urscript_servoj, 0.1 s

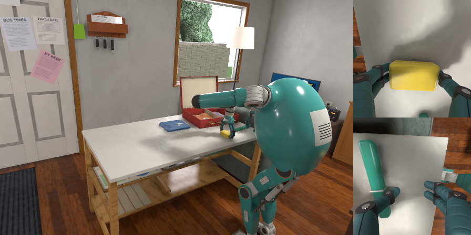R joints 92 61 -88 135 69 -76 -87, 321 -138 40, -1 0 -100, -100 -10 1, 49, tips 0 -34 145, 12 33 147, -12 32 146. L joints 85 50 -79 125 -113 83 93, 355 93 23, 0 0 -100, 100 -2 0, 88, tips 0 56 146, 12 -49 147, -12 -49 147. Torso joints 406. Base. Camera -691 1252 684, 78 -53 -34, -54 -84 6
servoj([1.5990, 1.0587, -1.5328, 2.3642, 1.1992, -1.3348, -1.5227]) # right
rq_move(156) # right
set_thumb([0.000, -0.034, 0.145]) # right
set_index([0.012, 0.033, 0.147]) # right
set_middle([-0.012, 0.032, 0.146]) # right
servoj([1.4854, 0.8800, -1.3736, 2.1764, -1.9654, 1.4544, 1.6196]) # left
rq_move(77) # left
set_thumb([0.000, 0.056, 0.146]) # left
set_index([0.012, -0.049, 0.147]) # left
set_middle([-0.012, -0.049, 0.147]) # left
set_torso([0.406])
set_base([0.000, 0.000, 0.0000])

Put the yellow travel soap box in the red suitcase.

servoj([1.6278, 1.0711, -1.5233, 2.3665, 1.2380, -1.3370, -1.5336]) # right
rq_move(155) # right
set_middle([-0.012, 0.033, 0.146]) # right
servoj([1.4867, 0.8802, -1.3731, 2.1786, -1.9664, 1.4559, 1.6219]) # left
rq_move(107) # left
set_thumb([0.000, 0.039, 0.146]) # left
set_index([0.012, -0.034, 0.146]) # left
set_middle([-0.012, -0.033, 0.146]) # left
set_base([0.000, 0.000, -0.0001])
